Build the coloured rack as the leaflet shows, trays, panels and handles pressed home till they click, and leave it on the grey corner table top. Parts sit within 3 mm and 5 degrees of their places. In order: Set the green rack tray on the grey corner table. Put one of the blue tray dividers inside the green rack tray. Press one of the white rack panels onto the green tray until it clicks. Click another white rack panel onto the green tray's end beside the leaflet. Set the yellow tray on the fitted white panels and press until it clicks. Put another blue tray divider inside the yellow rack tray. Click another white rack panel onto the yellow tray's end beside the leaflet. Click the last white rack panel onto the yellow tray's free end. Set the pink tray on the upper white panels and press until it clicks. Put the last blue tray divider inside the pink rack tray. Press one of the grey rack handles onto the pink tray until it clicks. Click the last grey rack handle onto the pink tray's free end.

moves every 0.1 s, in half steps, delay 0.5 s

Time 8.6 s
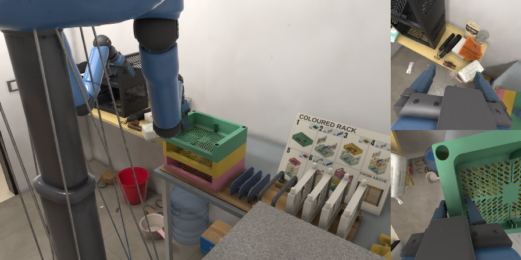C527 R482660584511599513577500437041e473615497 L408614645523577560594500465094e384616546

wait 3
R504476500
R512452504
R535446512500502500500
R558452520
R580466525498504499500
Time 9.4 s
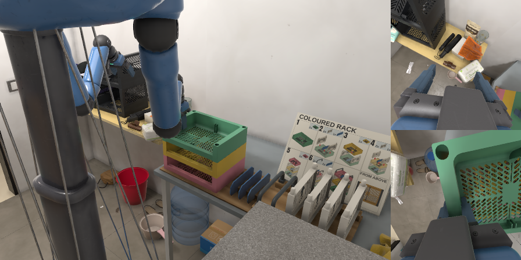C527 R482660584511599513577500437027e473615497 L408614645523577560594500465094e384616546

R593482530497506496500
R597496532499508497500
R591502529499506497500
R575504522499504497500
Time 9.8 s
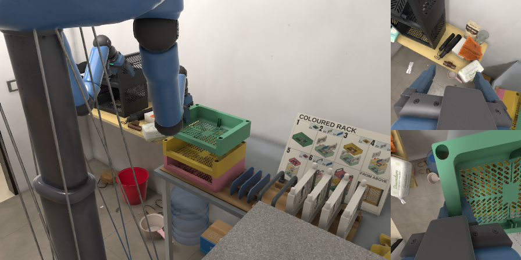C527 R489650586509599514577502436027e476613501 L408614645523577560594500465094e384616546

R552502517499504497500
R528500508
hold
hold
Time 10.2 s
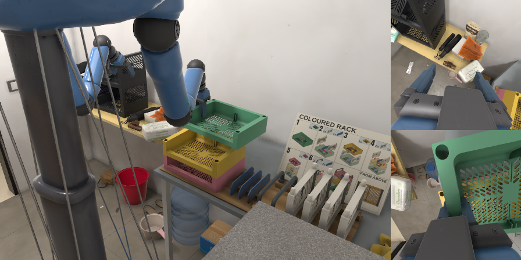C527 R509648593509599513574502433027e485608509 L408614646523577560594500465094e384616546

R498496499497500496500
hold
hold
R498498499499500497500 B501500501
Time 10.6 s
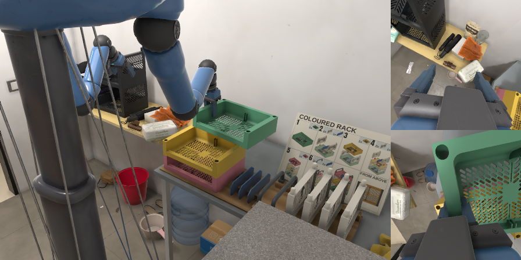C527 R517649595510599513573502431027e488605512 L408614645523577560594500465094e384616546

B504504510
B511510526
B518518542
R495500509 B523523554
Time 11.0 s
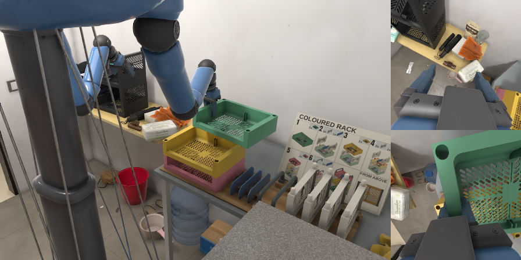C527 R517649595511599512573501431027e488605513 L408614645523577560594500465094e384616546

B525525559
B524524558
B520521550
L505492488503500500500 B514515537
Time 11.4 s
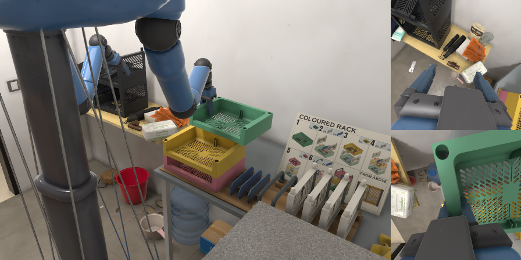C527 R507648606510599514578502437027e483606523 L395613648518577562596501472094e377616550

L506488484 B507507519
hold
hold
hold
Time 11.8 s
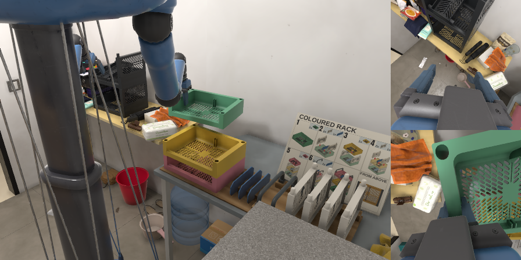C527 R475650637508599514587500451027e468605548 L358616660508577563599499488094e359616556

hold
hold
R494498503499500496500
hold
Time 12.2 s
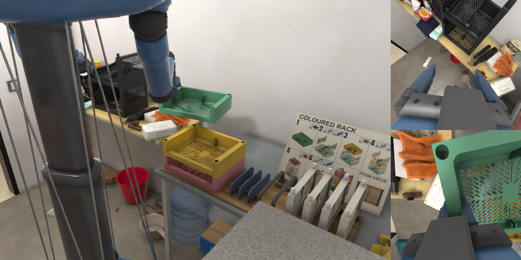C527 R470649640507599515589501454027e465605552 L351614658506576564600500492094e355616556

hold
hold
R507498499
R528504505499502499500
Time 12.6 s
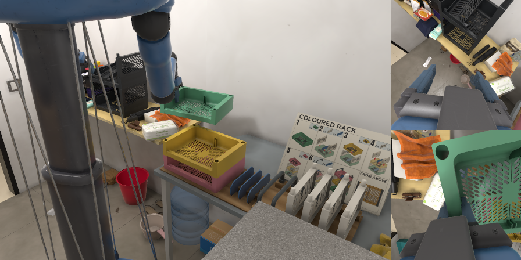C527 R470649640507599515589500454027e465605552 L352614658505577564600500492094e356616556

R554512511499504499500
R579518510500506497500
R599524504500508497500
R606526497500508497500
